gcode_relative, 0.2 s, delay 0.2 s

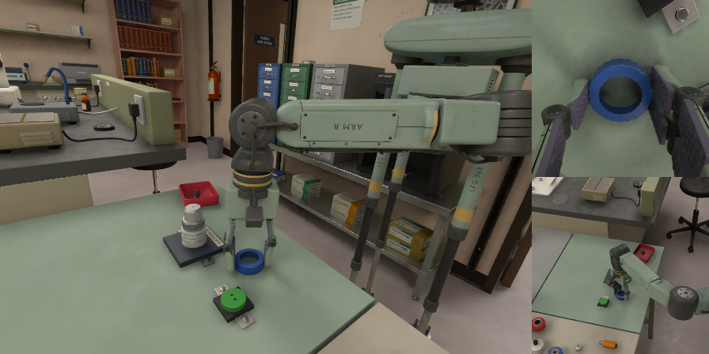R 794 -107 20, -1 0 -100, 75 -66 0, 52. Camera 1071 175 333, -69 -63 -36, -69 72 6

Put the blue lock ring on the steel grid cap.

G91 G1 X0.1 Y0.0 Z20.7 A0.0 B0.0 C5.0 S42.8
